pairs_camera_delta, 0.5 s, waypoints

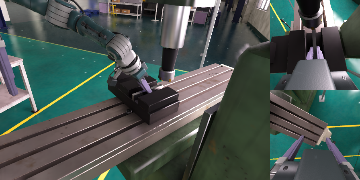R -271 17 307, -5 86 51, -53 41 -74, 80. L 49 3 653, 42 55 72, 60 44 -67, 11. Camera 1502, 5 -86 -51

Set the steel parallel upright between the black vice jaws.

R: position x=+0 y=+0 z=+0 | L: position x=+0 y=+1 z=+1 grip=+15
